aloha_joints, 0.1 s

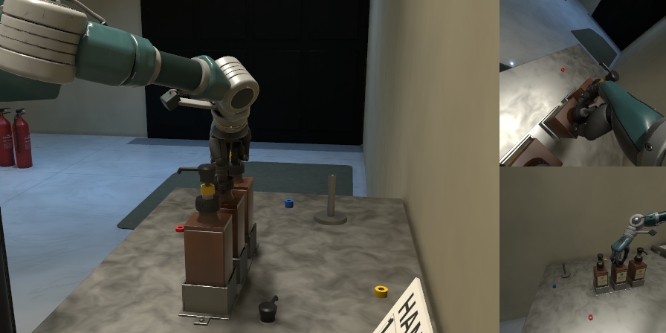R joints 96 93 -113 118 -65 54 117, 362 -290 196, -1 0 -100, 28 96 -1, 42, tips 14 18 124, 25 74 125, 6 75 125, -10 41 58, -22 41 53. Torso joints 734. Base. Camera 47 -1263 506, 34 90 -27, 93 -36 0
[1.681, 1.624, -1.973, 2.053, -1.136, 0.943, 2.051, 0.43, 0.014, 0.018, 0.124, 0.025, 0.074, 0.125, 0.006, 0.075, 0.125, -0.010, 0.041, 0.058, -0.022, 0.041, 0.053, 0.734, 0.000, 0.000, 0.000]

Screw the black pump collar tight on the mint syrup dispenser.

[1.667, 1.527, -1.956, 1.964, -1.033, 1.107, 1.764, 0.52, 0.015, 0.013, 0.124, 0.024, 0.079, 0.125, 0.006, 0.079, 0.125, -0.010, 0.039, 0.063, -0.021, 0.039, 0.055, 0.734, 0.000, 0.000, 0.000]
